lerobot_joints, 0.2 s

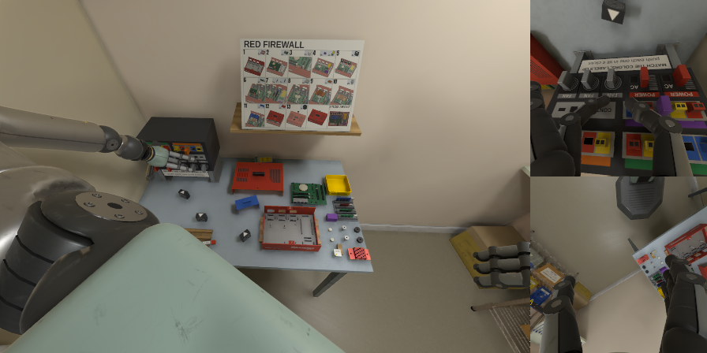R joints 152 53 -126 131 -81 37 70, 381 -272 1330, 0 0 -100, 0 100 0, 126, tips 0 -75 145, 23 74 147, 0 74 147, -23 74 147. L joints 34 108 -81 99 -10 -3 19, 381 708 1056, 53 20 -83, -36 93 0, 21, tips 0 18 143, 23 -102 129, 0 -21 147, -23 -102 130. Torso joints 932. Base. Camera 113 43 1655, 54 36 -76, 56 -83 0
{"right_j1.pos": 152.1, "right_j2.pos": 52.8, "right_j3.pos": -125.9, "right_j4.pos": 131.1, "right_j5.pos": -80.9, "right_j6.pos": 36.9, "right_j7.pos": 69.7, "right_grip.pos": 100, "right_thumb_x.pos": 0.0, "right_thumb_y.pos": -75.3, "right_thumb_z.pos": 145.1, "right_index_x.pos": 23.0, "right_index_y.pos": 73.6, "right_index_z.pos": 146.7, "right_middle_x.pos": 0.0, "right_middle_y.pos": 73.6, "right_middle_z.pos": 146.7, "right_ring_x.pos": -23.0, "right_ring_y.pos": 73.6, "right_ring_z.pos": 146.7, "left_j1.pos": 34.0, "left_j2.pos": 107.6, "left_j3.pos": -81.3, "left_j4.pos": 98.8, "left_j5.pos": -10.1, "left_j6.pos": -2.7, "left_j7.pos": 18.7, "left_grip.pos": 17, "left_thumb_x.pos": 0.0, "left_thumb_y.pos": 18.1, "left_thumb_z.pos": 143.1, "left_index_x.pos": 23.0, "left_index_y.pos": -102.4, "left_index_z.pos": 129.0, "left_middle_x.pos": 0.0, "left_middle_y.pos": -20.6, "left_middle_z.pos": 146.8, "left_ring_x.pos": -23.0, "left_ring_y.pos": -101.7, "left_ring_z.pos": 130.1, "t1.pos": 932.2, "forward.pos": 0.0, "left.pos": 0.0, "turn_left.pos": 0.0}

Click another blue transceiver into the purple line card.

{"right_j1.pos": 151.6, "right_j2.pos": 52.2, "right_j3.pos": -125.9, "right_j4.pos": 130.4, "right_j5.pos": -80.6, "right_j6.pos": 36.7, "right_j7.pos": 69.6, "right_grip.pos": 100, "right_thumb_x.pos": 0.0, "right_thumb_y.pos": -75.3, "right_thumb_z.pos": 145.1, "right_index_x.pos": 23.0, "right_index_y.pos": 73.6, "right_index_z.pos": 146.8, "right_middle_x.pos": 0.0, "right_middle_y.pos": 73.6, "right_middle_z.pos": 146.8, "right_ring_x.pos": -23.0, "right_ring_y.pos": 73.6, "right_ring_z.pos": 146.8, "left_j1.pos": 34.2, "left_j2.pos": 105.5, "left_j3.pos": -79.4, "left_j4.pos": 95.9, "left_j5.pos": -11.4, "left_j6.pos": -1.9, "left_j7.pos": 18.1, "left_grip.pos": 21, "left_thumb_x.pos": 0.0, "left_thumb_y.pos": 22.8, "left_thumb_z.pos": 145.1, "left_index_x.pos": 23.0, "left_index_y.pos": -102.1, "left_index_z.pos": 129.1, "left_middle_x.pos": 0.0, "left_middle_y.pos": -20.7, "left_middle_z.pos": 146.8, "left_ring_x.pos": -23.0, "left_ring_y.pos": -103.1, "left_ring_z.pos": 129.0, "t1.pos": 932.2, "forward.pos": -0.4, "left.pos": -0.2, "turn_left.pos": 0.0}
